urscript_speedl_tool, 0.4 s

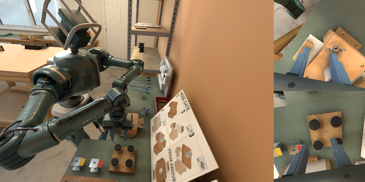R -51 455 346, 0 100 1, 100 0 3, 44. L -72 527 561, 0 100 0, 94 0 35, 40. Base. Camera 606, 3 53 85, 100 -6 0

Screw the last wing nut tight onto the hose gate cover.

speedl(in_tool([0.000, 0.000, 0.000, 0.00, 0.00, 0.00]), a=5) # right
rq_move(154) # right
speedl(in_tool([0.094, -0.019, -0.001, 0.00, 0.00, 0.00]), a=5) # left
rq_move(163) # left
set_base([0.000, 0.000, 0.000])
